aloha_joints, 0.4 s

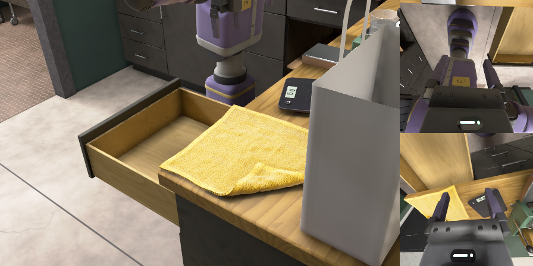R joints 155 83 -119 136 116 -105 55, 224 -240 1054, 0 0 -100, 0 100 0, 68. L joints 117 12 -75 115 117 -98 107, 226 -29 1080, 0 0 -100, 0 -100 0, 68. Torso joints 344. Camera 975 -1021 1478, -62 54 -57, 69 72 -7
[2.036, 0.211, -1.316, 2.003, 2.042, -1.703, 1.871, 1.00, 2.699, 1.444, -2.082, 2.379, 2.033, -1.837, 0.964, 1.00, 0.344]

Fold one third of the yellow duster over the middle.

[2.035, 0.210, -1.317, 2.004, 2.042, -1.703, 1.872, 1.00, 2.678, 1.429, -2.089, 2.354, 2.004, -1.839, 0.889, 1.00, 0.344]
